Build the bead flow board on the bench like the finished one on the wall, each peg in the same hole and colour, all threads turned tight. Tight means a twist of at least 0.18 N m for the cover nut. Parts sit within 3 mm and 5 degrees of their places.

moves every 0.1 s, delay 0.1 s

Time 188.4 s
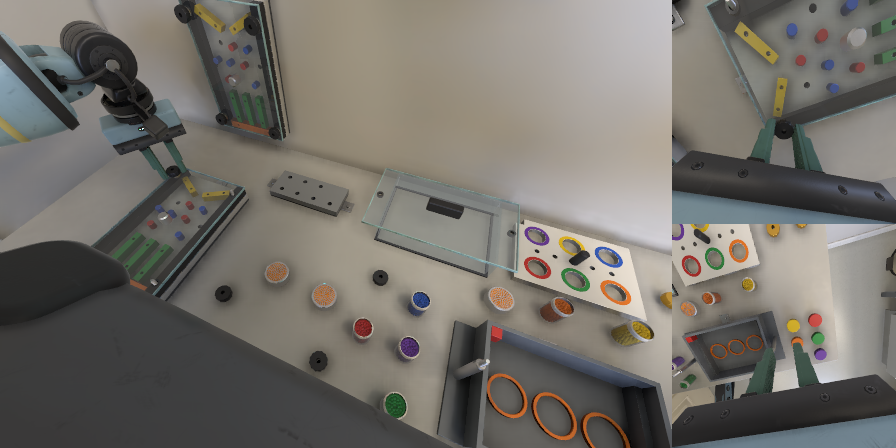C553 R607564245500600501591501459026e633535177 L418596355500600501413501451025e371546295

L500500499500517500500
L500500500500510500500
L500500500500507500500
L500500500500506500500
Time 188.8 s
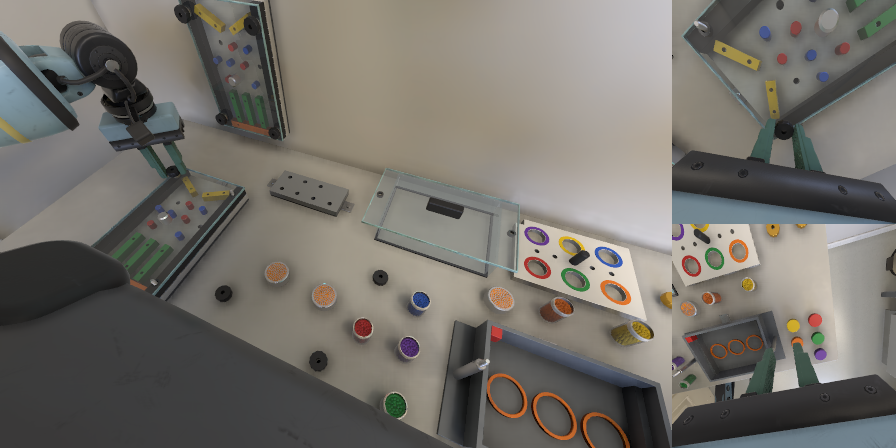C553 R607564245500600501591501459026e633535177 L419596355500600501404500470025e371546295

L500500500500505500500
L500500500500505500500
hold
hold
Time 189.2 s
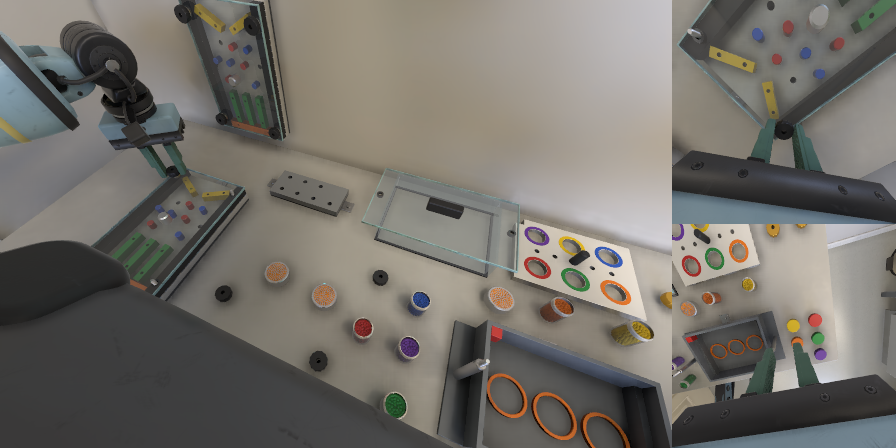C553 R607564245500600501591501459026e633535177 L419596355500600501403500477025e371546295

L500500500500507500500
L500500500500512500500
L500500500500514500500
L500500500500513500500
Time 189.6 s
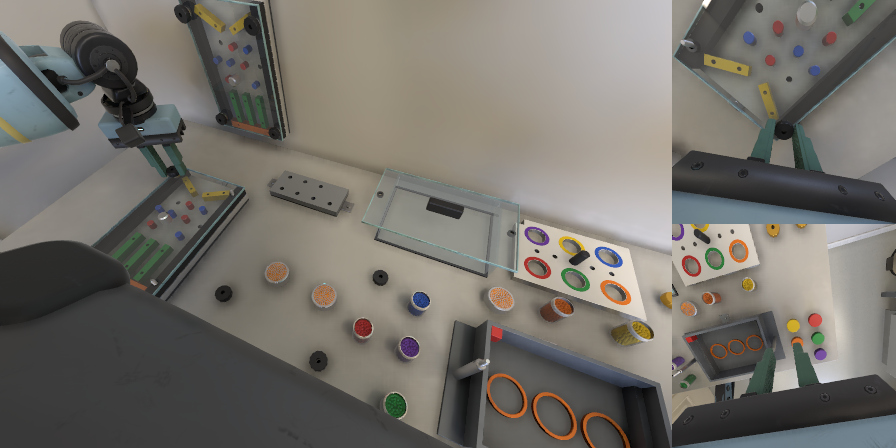C553 R607564245500600501591501459026e633535177 L419596355500600501401500488025e371546295

L500500500500509500500
hold
hold
L500500500500501500510
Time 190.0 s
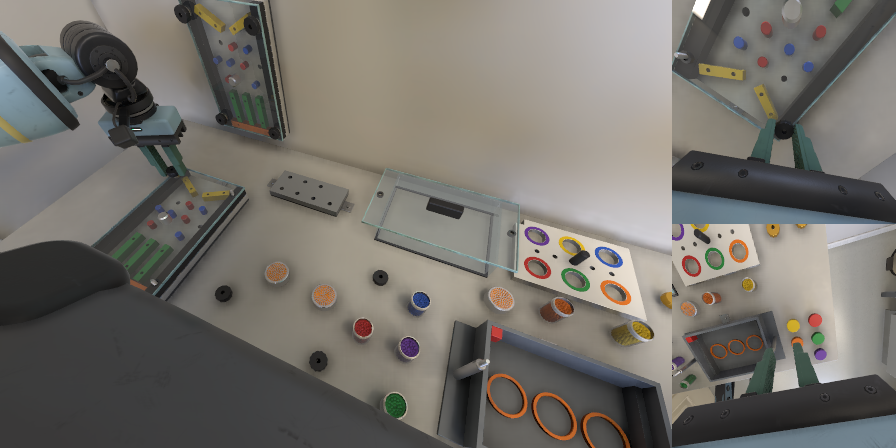C553 R607564245500600501591501459026e633535177 L419596355500600501400500497024e371546295

L500500500500501500508
hold
hold
L500498500
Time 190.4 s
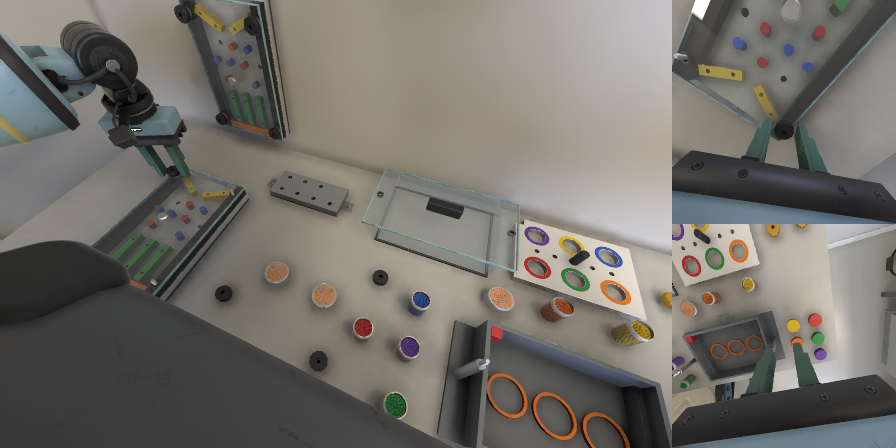C553 R607564245500600501591501459026e633535177 L419596355500600501400500498032e371546295

L500490500500496500500
L503482499500491500500
L516479495500485500500e505495507
L531481490500481500500
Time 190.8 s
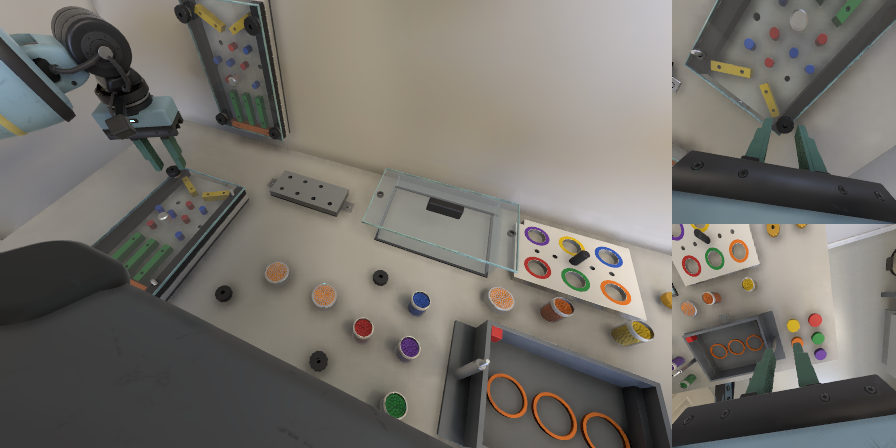C553 R607564245500600501591501459026e633535177 L420591355500600501401500489032e371545295

L543487487500476500500
L549495485500473500500
L552499485500470500500
L552501485500469500500
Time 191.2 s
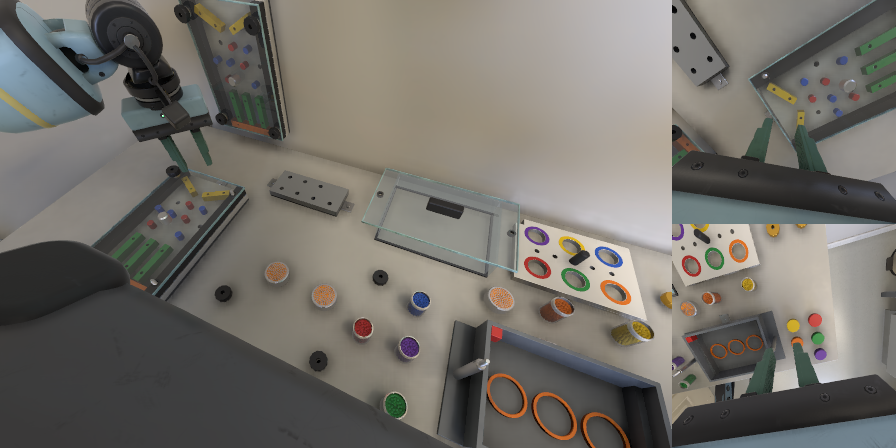C553 R607564245500600501591501459026e633535177 L438587349500600501411501454032e377546302

L551501485500468500500
L551500484500466499500
L551500484499465499500e536506523
L552500484500465500500e537504522
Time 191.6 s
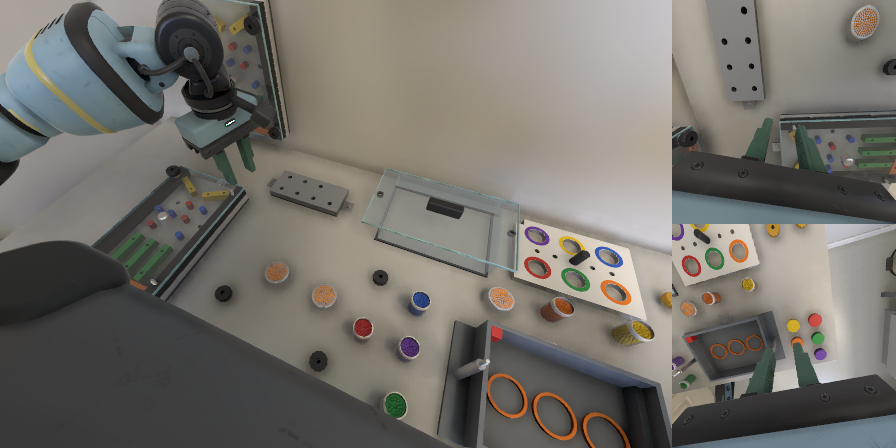C553 R607564245500600501591501459026e633535177 L457587343500600501437501422032e390550312

L552500485500465500500e540499521
L551500485500464499500e541494519
L551500485500464499500e542490517
L551500484500464500500e545489515
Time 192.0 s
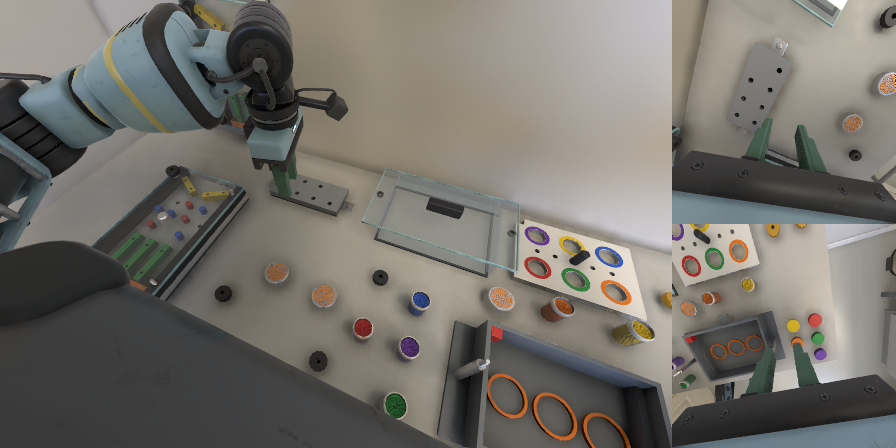C553 R607564245500600501591500459026e633535177 L480587336500600501484501401032e407550320

L551500484500464500500
L551500485500465499500
L551500485500466499500
L551500484500467499500
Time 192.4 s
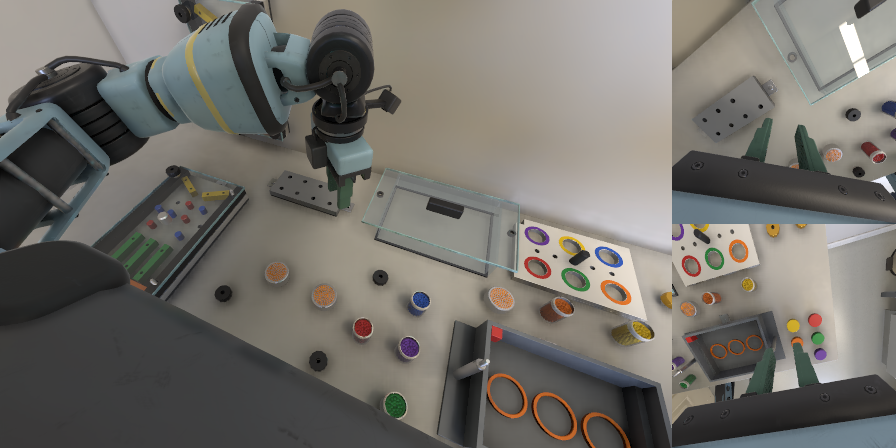C553 R607564245500600501591501459026e633535177 L504587328500600501542500409032e427547326

L552501484500468500500e549488500
L551500485500469500500e549485497
L551499486501470500500e550492493
L549501485501472499500e548498490
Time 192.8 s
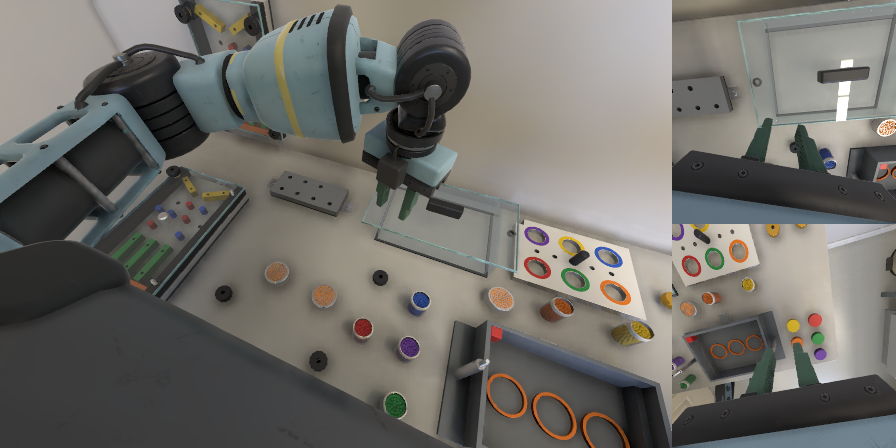C553 R607564245500600501591501459026e633535177 L526587322500600500578500438032e448544325

L544500486500477499500
L536499489500482499500
L527500492500487500500
L519500495500491500500
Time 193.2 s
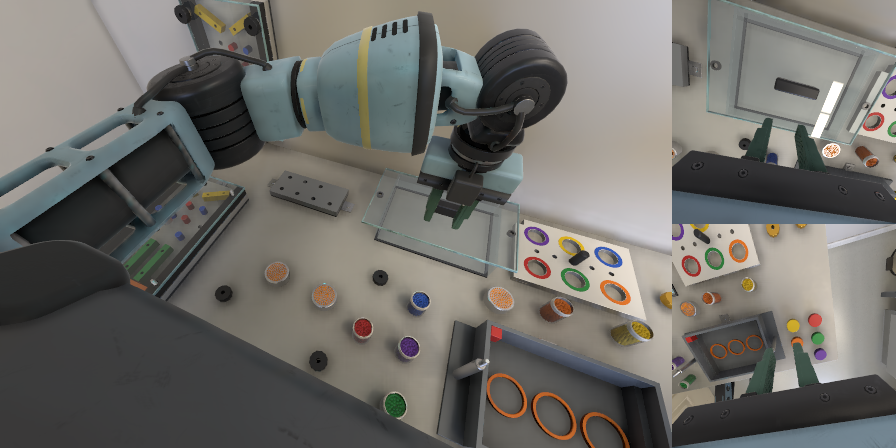C553 R607564245500600501591501459026e633535177 L542587317500600500593500463032e467543320

L510500498
L503500499
hold
hold
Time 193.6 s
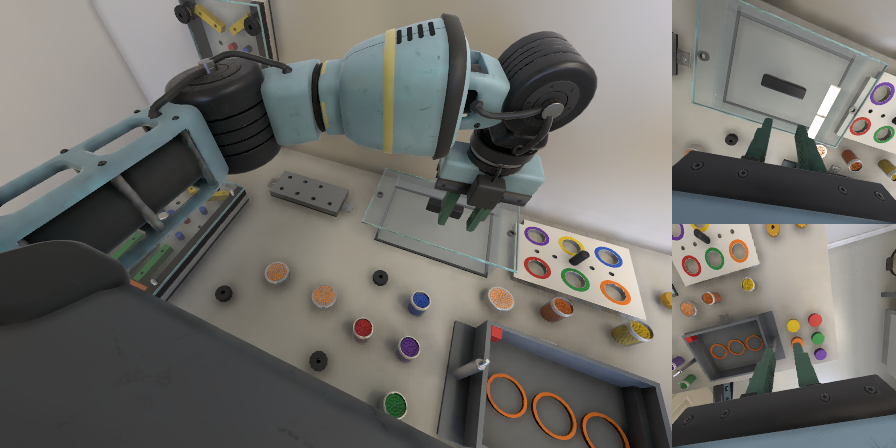C553 R607564245500600501591501459026e633535177 L548587315500600500596500471032e472543318

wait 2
B496500504
B484501514
B468503528
B455504538
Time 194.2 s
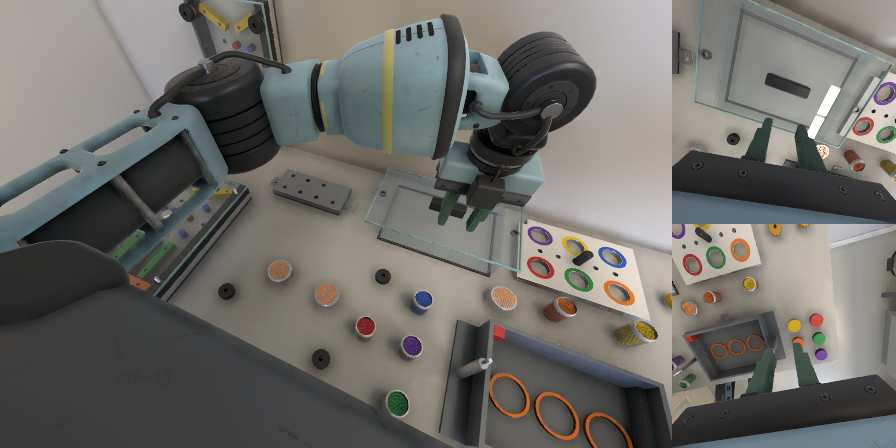C553 R607565245500600501591501459026e632534176 L547587315500600500596500470032e471543317

B451503542
B456503538
B469502527
B486501513
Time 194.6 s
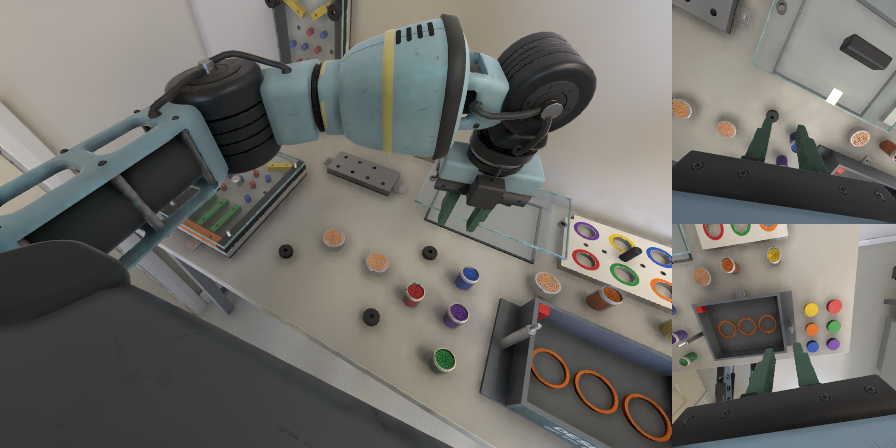C553 R607564245500600501591500459026e633535177 L548587315501600500595500470032e472543319

hold
hold
hold
hold
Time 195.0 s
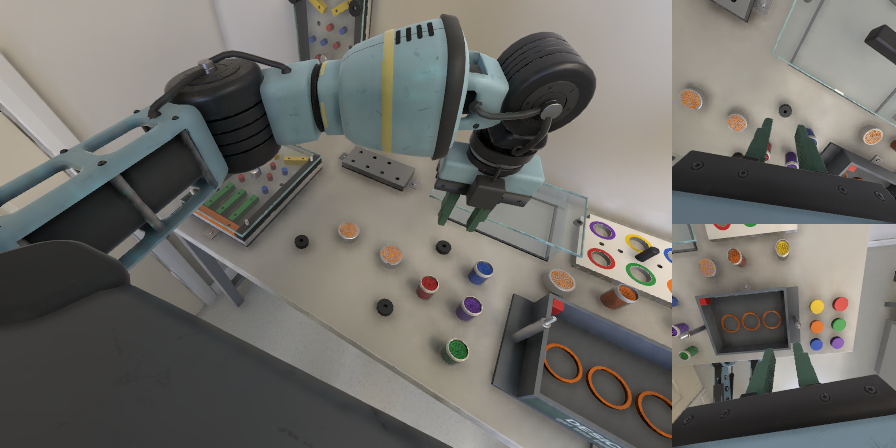C553 R607564245500600501591501459026e632535176 L548587315500600500596500470032e471543318

hold
hold
hold
L500514500
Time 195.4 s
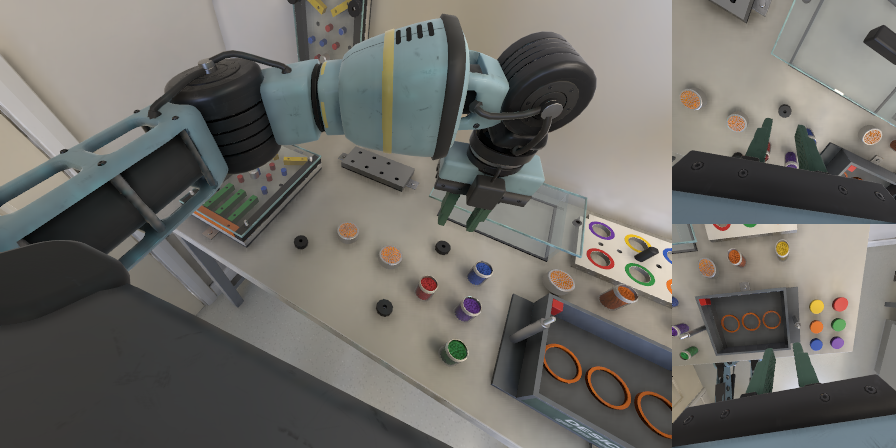C553 R607564245500600501591501459026e633535177 L548587315500600500596500470032e472543318

L500528499500501500500
L501536499
L501535500500501500500
L500529499
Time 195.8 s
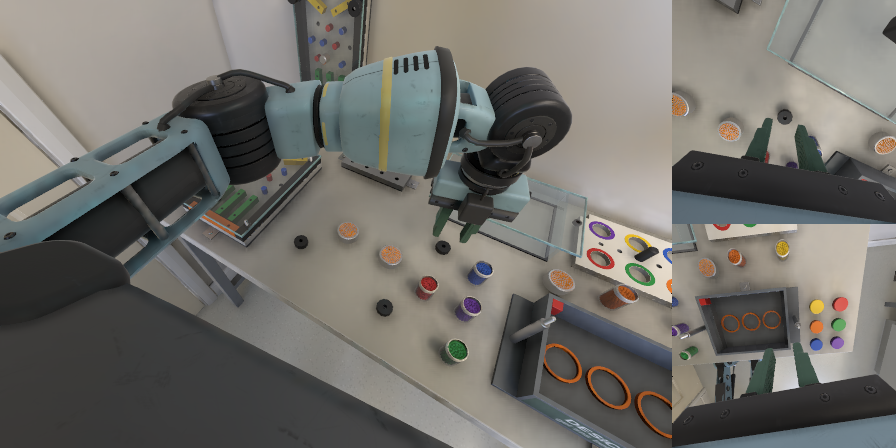C553 R607564245500600501591501459026e633535177 L548597315500600500595500470032e472548318

L500520499
L500510500
hold
hold
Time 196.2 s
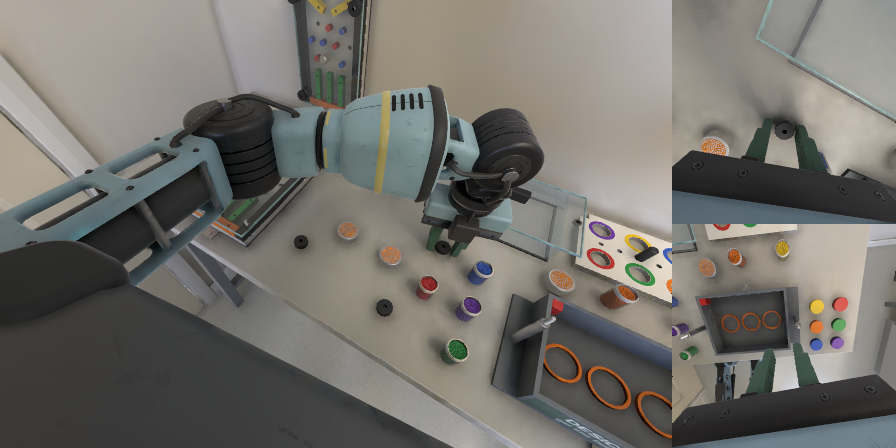C553 R607564245500600501591501459026e633535177 L548606315500600500595500469032e471553317

hold
L500500500500500500483
hold
hold
hold
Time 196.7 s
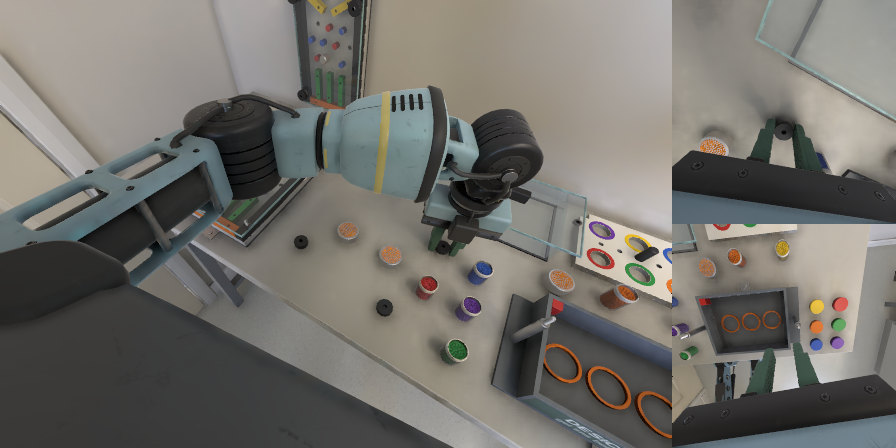C553 R607564245500600501591501459026e633535177 L548606315500600500595500469025e471553317

L500494500
L501485500
L499472501500497499500
L497462503500491500500
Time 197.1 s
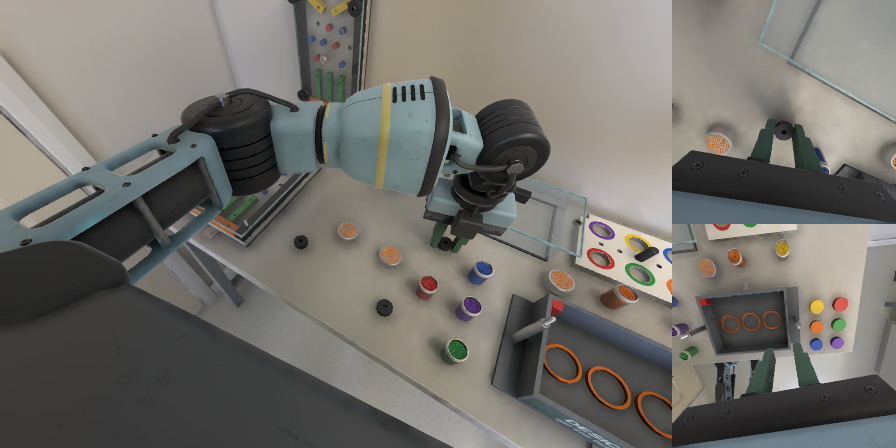C553 R607564245500600501591501459026e633535177 L548603315500600500595500469025e472551317

L487461511500482500500
L474471522500474500500
L464483531500468500500
L460493535500465500500
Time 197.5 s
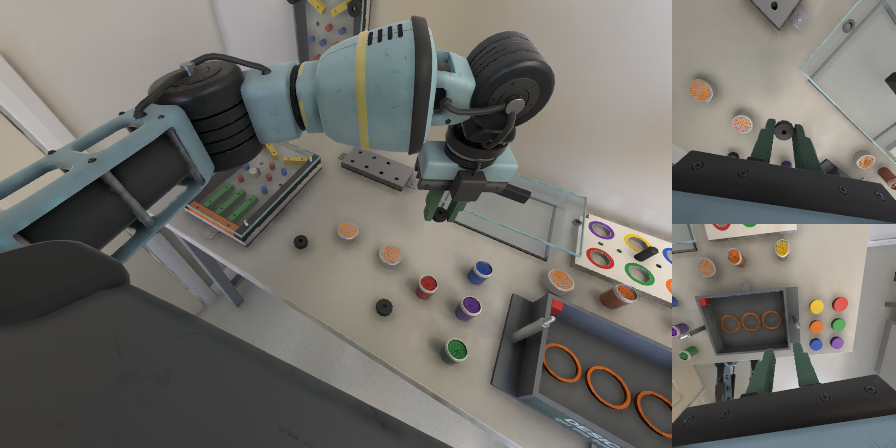C553 R607564245500600501591501459026e633535177 L540588321501600501600499499025e466545321

L459499535500464501500
L460500534500464501500
L462500533500464500500
L462500533500464500500
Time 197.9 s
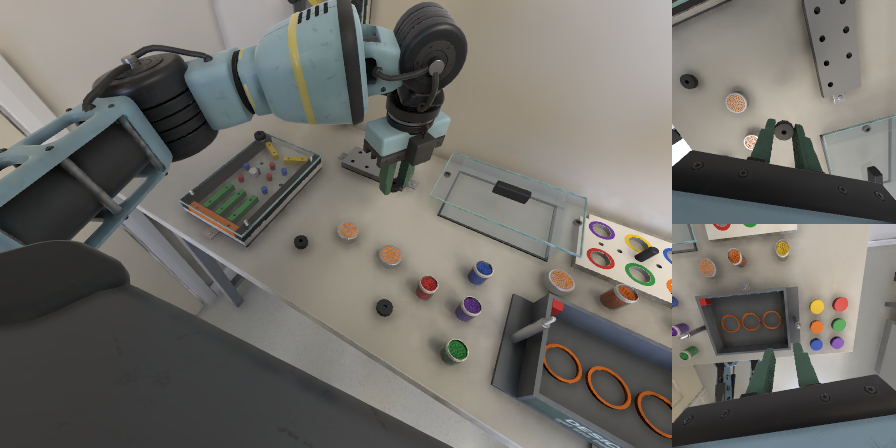C553 R607564245500600501591501459026e633535177 L523586336500600501586499550025e450545325

L461500534500463500500
L460500534500463500500
L460500535500465500500
L459500535500466500500
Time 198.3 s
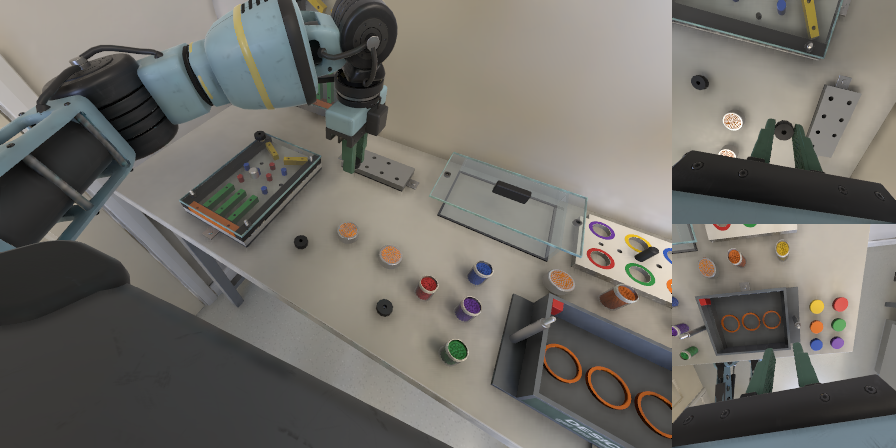C553 R607564245500600501591501459026e633535177 L507586351501600501548499588025e437545326

L462503533500470500500
L467506529500475500500
L477510520500483500500
L489513509501492500500
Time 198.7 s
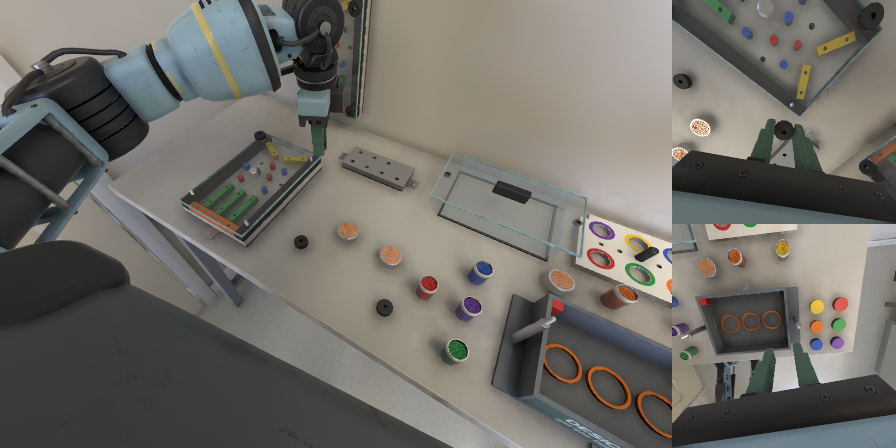C553 R607564245500600501591501459026e633535177 L492588364501600500508500600025e427546326

L498512502501497501500
L500507500
L500502500500500500500
L500500500
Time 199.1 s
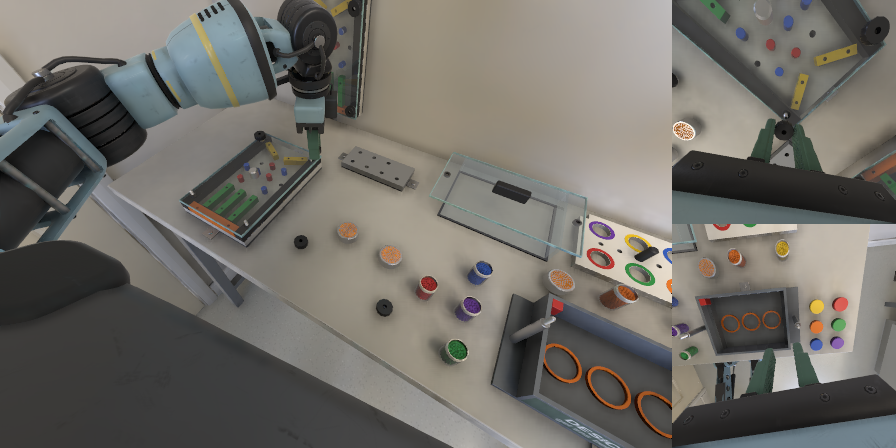C553 R607564245500600501591501459026e633535177 L490592365500600501503499600025e425548325

hold
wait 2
L498500500
L495500500
L494501500
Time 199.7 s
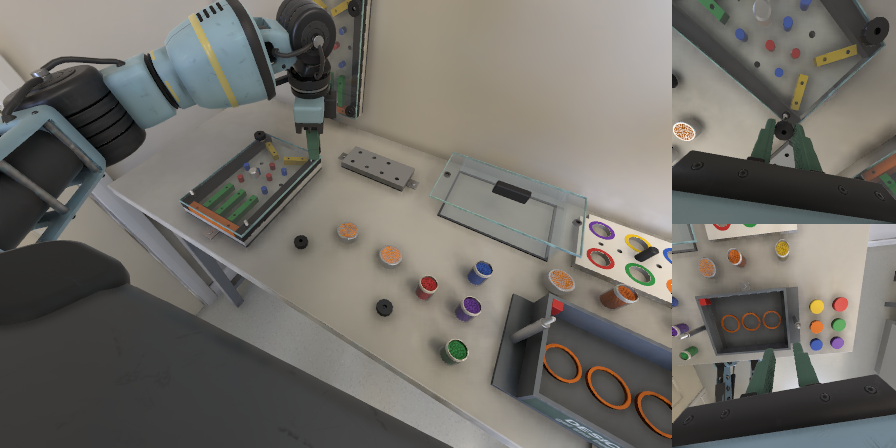C553 R607564245500600501591501459026e633535177 L489592365500600501504499600025e425548325

L495501500499500499500
L497502500
L499504501
L500505500
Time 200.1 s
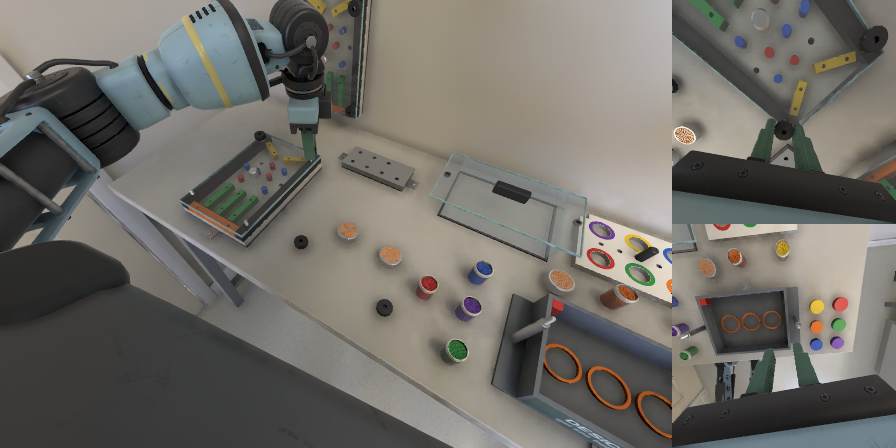C553 R607564245500600501591501459026e633535177 L488593366501600500504500600025e423548325

L500505500
L500505500
L500505500
L500506500
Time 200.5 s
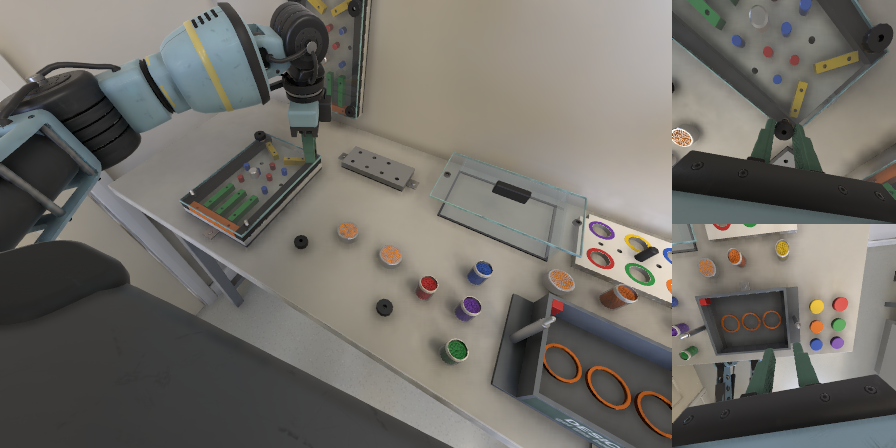C553 R607564245500600501591501459026e633535177 L488595366501600500504500600025e423549325

L500505500
hold
hold
L501502500500504500500
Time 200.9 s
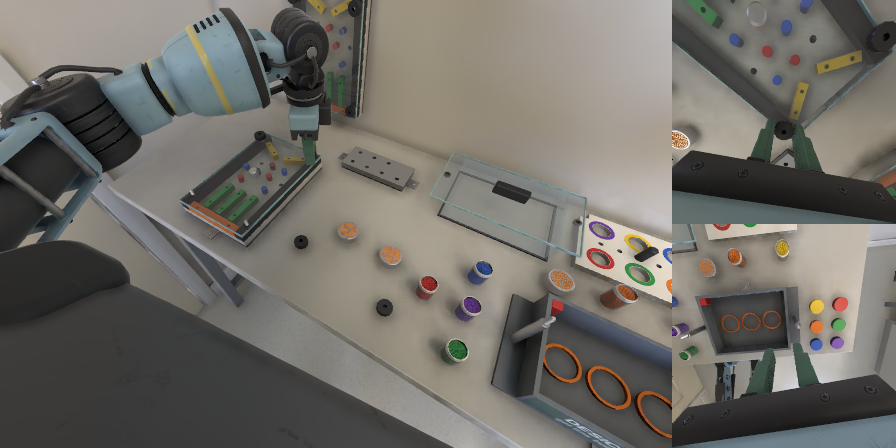C553 R607564245500600501591501459026e633535177 L487596366501600500504500600025e423550325

L501502500500524500500
L501502500501545500500e498495500
L500502500501555500500
L500502500500557500500
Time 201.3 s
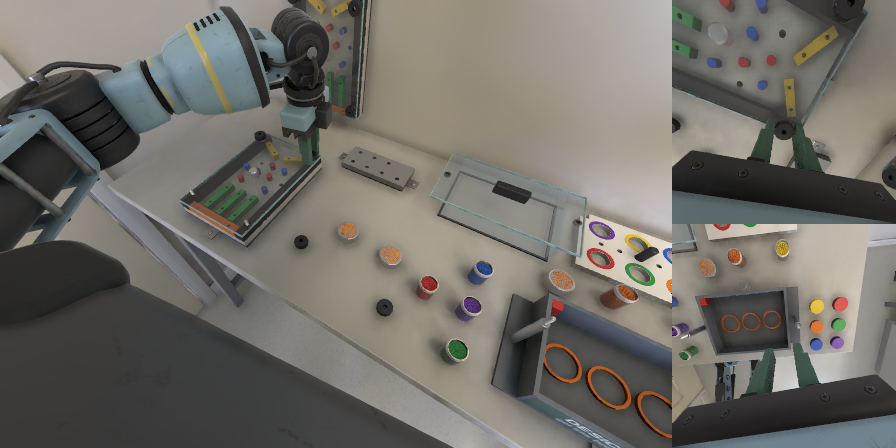C553 R607564245500600501591501459026e633535177 L488596366501600500545499589025e423549325

L500502500500558500500
L501502500501558500500
L501502500500558500500
L501502500500558500500
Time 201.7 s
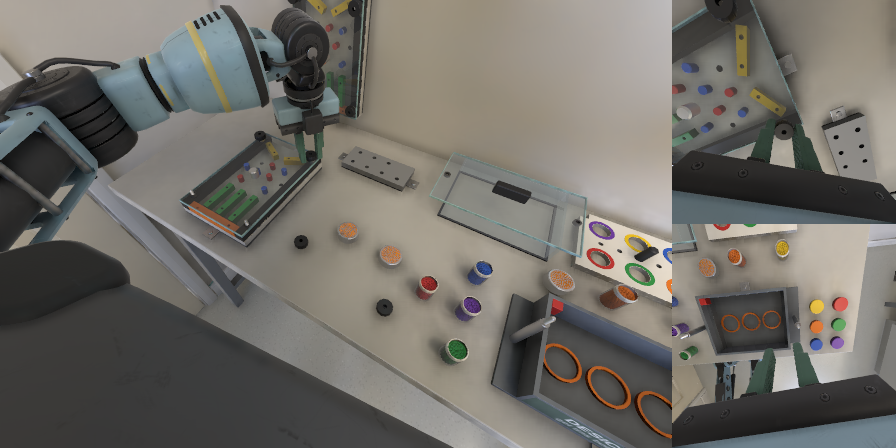C553 R607564245500600501591501459026e633535177 L488596366501600500597499526025e423548325

L501502500500558500500
L500502500500559500500
L501502500500559500500
L501502500500558500500e499495500
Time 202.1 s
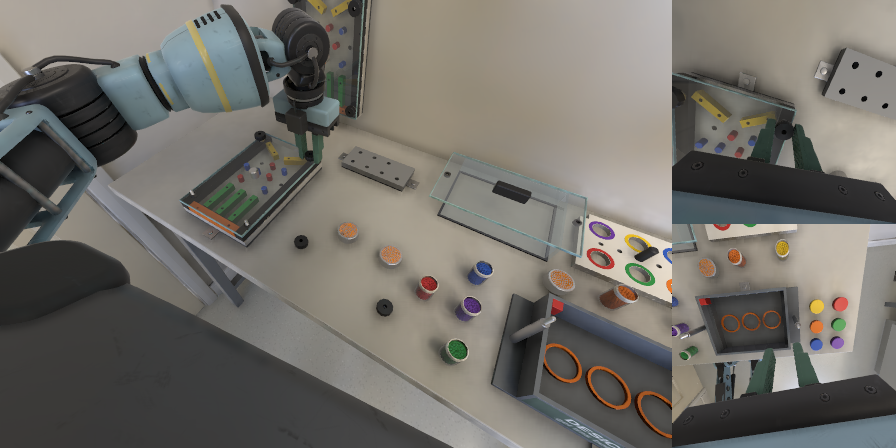C553 R607564245500600501591501459026e633535177 L487596366500600500583500444025e423547325

L501501500500558500500
L501501500500558500500
L501501500500558500500
L501500500500558500500
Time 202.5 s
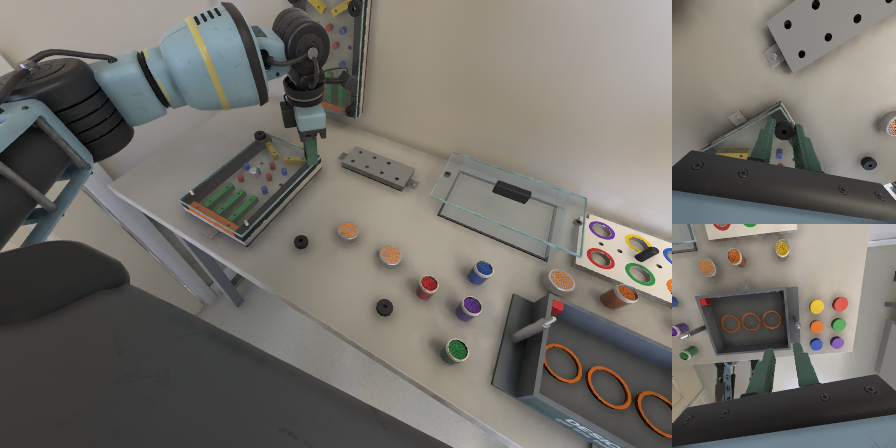C553 R607564245500600501591501459026e633535177 L487596366500600500514500401025e423546325

L501500500500558500500
L501499500500558500500
L501499500500558500500
L501499500500558500500
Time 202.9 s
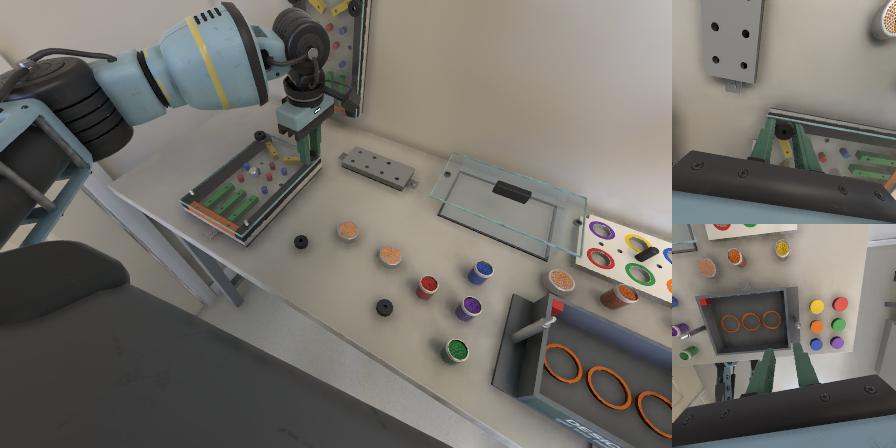C553 R607564245500600501591501459026e633535177 L487596366500600501444500417025e422546325

L501498500500558500500
L501498500500558500500
L501498500500558500500e499494500
L501497500500558500500
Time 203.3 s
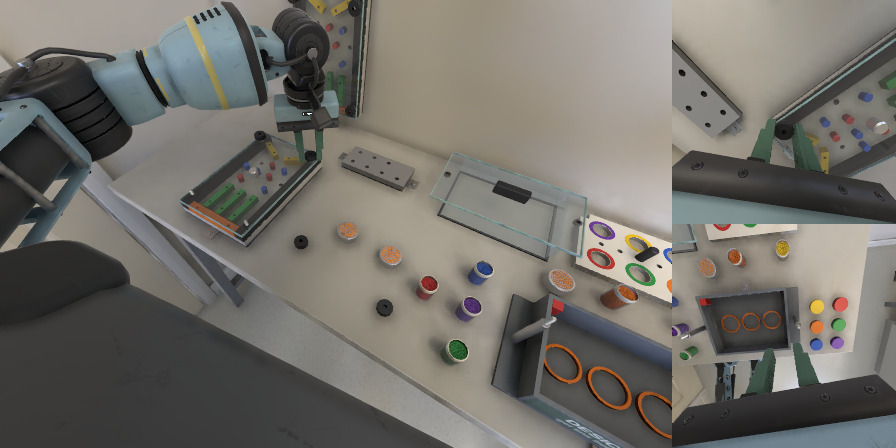C553 R607564245500600501591501459026e633535177 L487596366500600501400500498025e422545325

L501497500500558500500
L501497500500554500500
L501497500500534500500
hold
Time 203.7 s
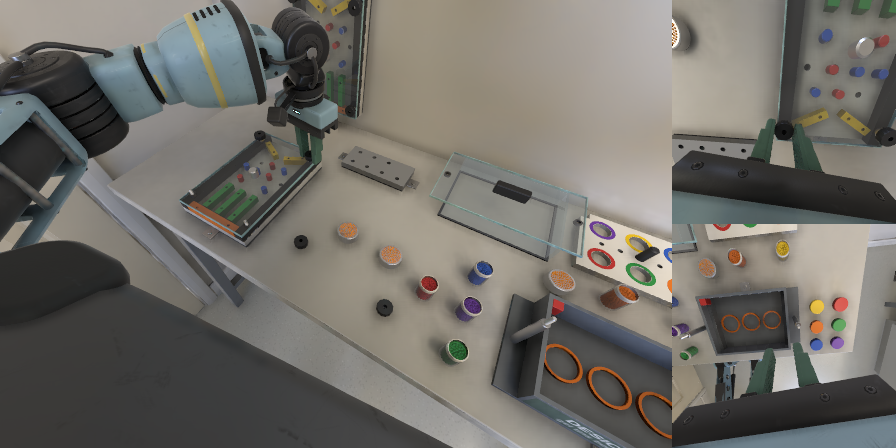C553 R607564245500600501591501459026e633535177 L488596365501600501424500565025e422544325

hold
hold
L500500500500500500500
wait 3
L500500500500500500510
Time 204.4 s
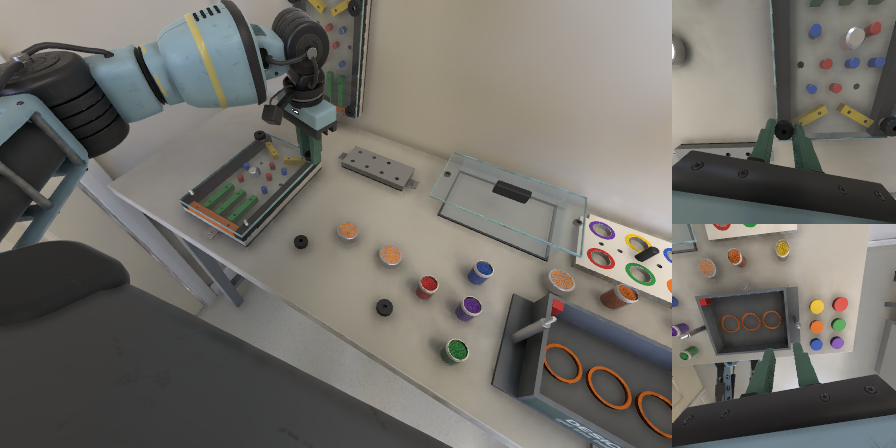C553 R607564245500600501591501459026e633535177 L487596366501600501432500573025e422544325

L500500500500500500508
hold
hold
L500500500500490500500
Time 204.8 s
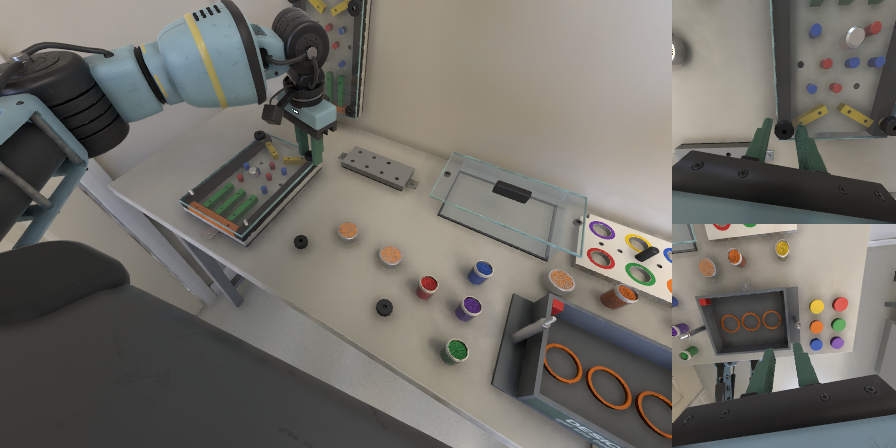C553 R607564245500600501591501459026e633535177 L488596366501600501432500573033e422544325

L500499500500468500500
L501498500500450500500
L501498500500442500500
L500499501500440500500
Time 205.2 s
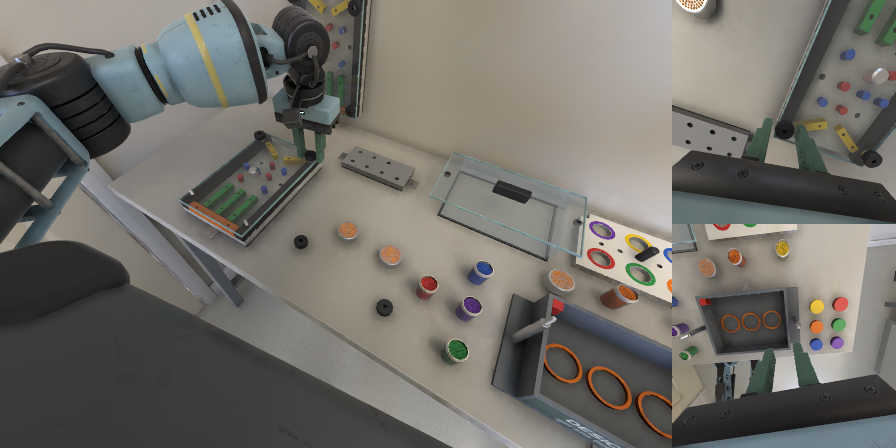C553 R607564245500600501591501459026e633535177 L488595366500600501405500530033e422544325

L499500501500441500500
L499500500500441500500
L500500499500440500500e500500500
L500500500500440500500
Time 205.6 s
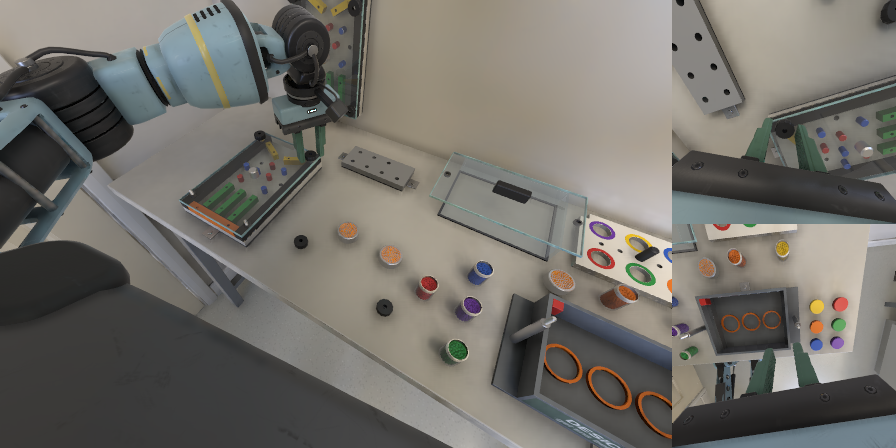C553 R607564245500600501591501459026e633535177 L488595366500600501416500446033e423545325

L500500500500441500500
L500501500500441500500
L501500500500441500500
L500500500501441500500e499499500
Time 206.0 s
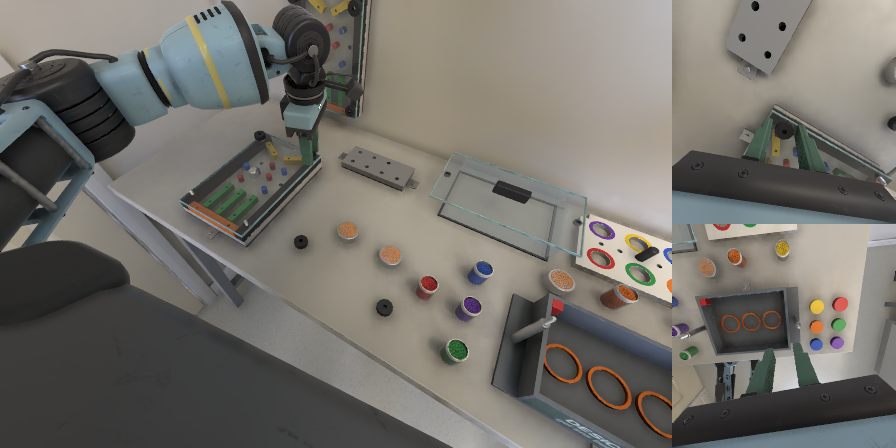C553 R607564245500600501591501459026e633535177 L488595366500600500488500401033e423546325

L500500500501440500500
L500500500500440500500
L500501500500441499500
L500501500500441500500
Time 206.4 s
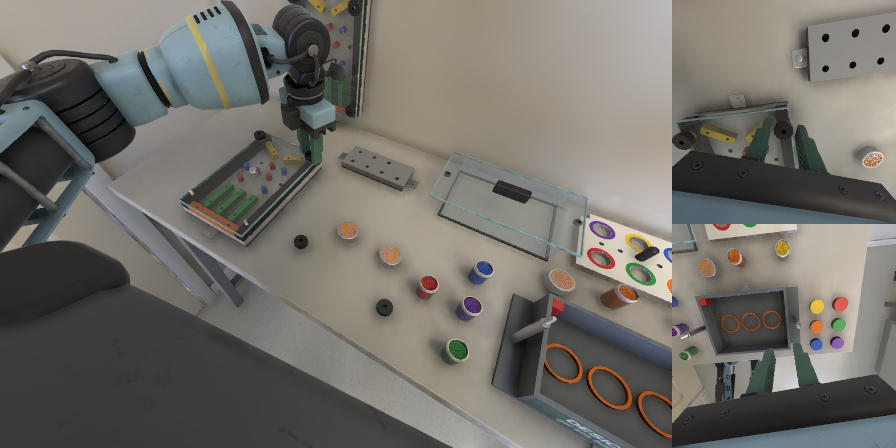C553 R607564245500600501591501459026e633535177 L488595366500600500569500427033e423546325

L500500500500440500500
L500500500500440500500
L500501500500441500500
L500500500500441500500e500499500
